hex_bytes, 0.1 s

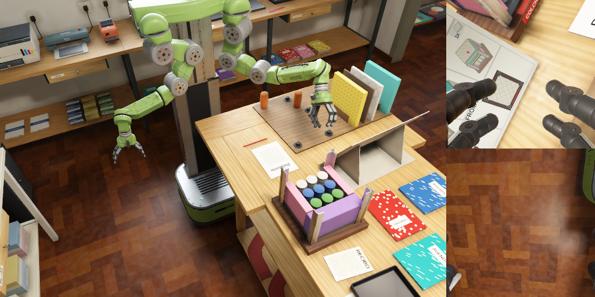R -567 1264 1245, -11 99 -8, 91 14 40, 126, tips 18 -74 147, 18 74 147, -18 74 147, -18 -74 147. L 404 1044 1188, 3 74 -68, -72 48 49, 44, tips 19 30 147, 18 -30 147, -18 -29 146, -18 30 147. Base. Camera 2070, -4 70 71, 100 6 0

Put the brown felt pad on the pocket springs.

8008008008008008000008008008008008008008008008008008008007FB7FE803800800800A608008008008008008008008008008008008007A792A800
